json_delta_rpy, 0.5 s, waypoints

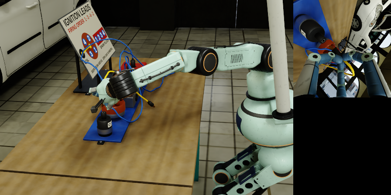R 570 360 172, 52 -70 -48, 34 -34 88, 2, tips 0 -8 128, 9 2 134, -10 1 134. Base. Camera 155 1640 770, 17 -89 -42, -98 -17 -3

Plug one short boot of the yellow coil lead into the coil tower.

{"arm": {"position": {"x": 0.0, "y": 2.6, "z": -12.8}, "rotation": {"roll": -3.2, "pitch": -0.6, "yaw": 0.1}, "thumb": {"thumb_x": 0.0, "thumb_y": 5.5, "thumb_z": -2.7}, "index": {"index_x": -19.1, "index_y": -7.5, "index_z": -16.4}, "middle": {"middle_x": 19.5, "middle_y": -7.0, "middle_z": -16.4}}, "base": {"forward": 0.1, "left": -0.4, "turn_left": 0.0}}
